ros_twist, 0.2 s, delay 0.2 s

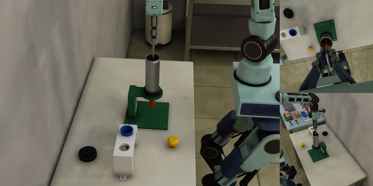R 431 9 392, 0 0 -100, 4 -100 0, 9. Base. Camera 363 1309 1133, 7 -79 -61, -100 -9 0

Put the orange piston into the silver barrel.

twist: {linear: {x: 0.001, y: -0.002, z: -0.066}, angular: {x: 0.00, y: 0.00, z: 0.00}}
gripper: {position: 0.000}
cmd_vel: {linear: {x: 0.000, y: 0.000}, angular: {z: 0.00}}
